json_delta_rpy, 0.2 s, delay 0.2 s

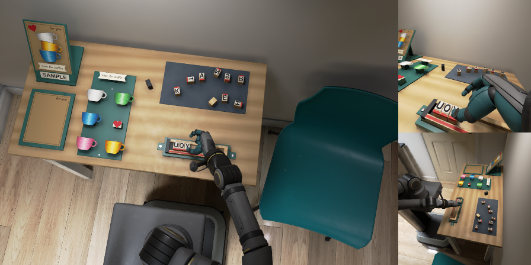R 390 -24 874, 5 63 -77, 100 -7 0, 20, tips 13 16 105, 13 62 105, 5 36 62. Base. Camera 122 -77 2068, 25 2 -97, 13 -99 1

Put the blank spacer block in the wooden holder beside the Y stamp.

{"arm": {"position": {"x": 26.0, "y": -15.2, "z": -1.8}, "rotation": {"roll": 0.8, "pitch": -0.2, "yaw": -7.2}}}
